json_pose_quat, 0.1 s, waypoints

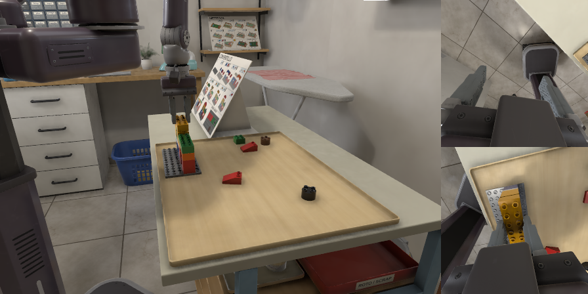R 315 -136 121, -1 0 -100, 70 -71 0, 30. L 410 263 311, -1 0 -100, -27 -96 0, 94. Base. Camera -341 -677 362, 79 49 -37, 52 -85 -2
{"right": {"position": [0.315, -0.136, 0.121], "rotation": [0.001, 0.925, 0.380, -0.004], "gripper": 0.030}, "left": {"position": [0.410, 0.263, 0.311], "rotation": [0.001, 0.991, -0.137, -0.003], "gripper": 0.094}, "base": [0.000, 0.000, 0.000]}

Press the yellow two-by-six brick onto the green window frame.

{"right": {"position": [0.316, -0.135, 0.120], "rotation": [0.001, 0.927, 0.376, -0.003], "gripper": 0.041}, "left": {"position": [0.411, 0.262, 0.311], "rotation": [0.001, 0.990, -0.140, -0.002]}, "base": [0.000, 0.000, 0.001]}
